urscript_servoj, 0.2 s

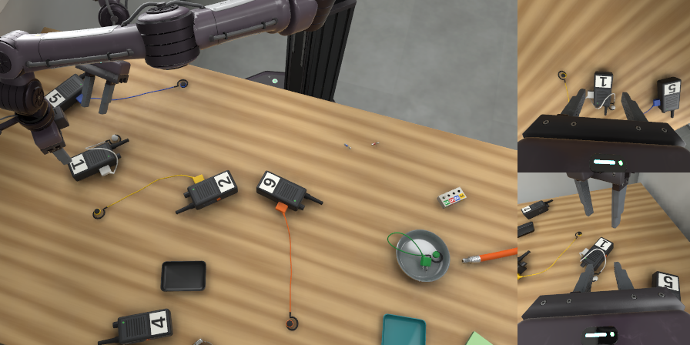R joints 100 21 -115 105 -26 -28 -58, 548 98 117, 57 51 -64, 66 -75 0, 38. L joints 107 11 -127 48 -75 35 -52, 646 179 134, 0 0 -100, 2 -100 0, 67. Torso joints 679. Base. Camera 456 830 1127, -17 -37 -91, -91 42 0
servoj([1.7386, 0.3603, -2.0020, 1.8288, -0.4618, -0.4894, -1.0094]) # right
rq_move(167) # right
servoj([1.8674, 0.1835, -2.2167, 0.8392, -1.3132, 0.6053, -0.9056]) # left
rq_move(100) # left
set_torso([0.679])
set_base([0.000, 0.000, 0.0000])

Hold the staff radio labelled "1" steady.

halt
